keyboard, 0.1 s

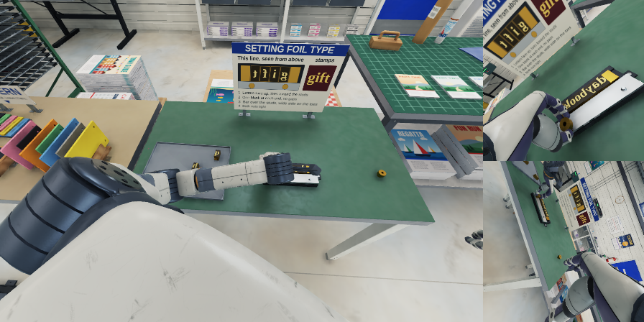R 523 440 57, 34 91 25, -41 -10 91, 96, tips 15 -12 123, 21 106 124, 4 106 125, -13 107 122, -28 104 102. L 114 598 376, 0 100 0, -6 0 -100, 19, tips 15 -29 124, 23 -63 126, 6 -64 126, -10 -40 61, -21 -40 56. Base. Head 37 54. Camera 649, 0 81 59, 100 0 0

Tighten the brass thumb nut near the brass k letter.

L> e11 x15 thumb 0 -3 -1 index 0 1 0 little -1 0 -1
